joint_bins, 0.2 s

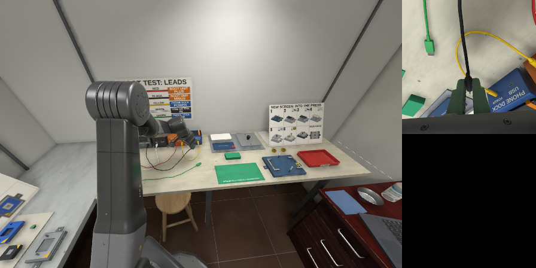R joints 60 44 82 -24 39 57, 259 -582 98, -8 -37 -92, 98 -19 0, 10. Torso joints 460. Base. Camera -123 -77 666, 43 -68 -60, -85 -53 0

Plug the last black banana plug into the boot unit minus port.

120 128 125 139 125 100 0 128 128 128 128
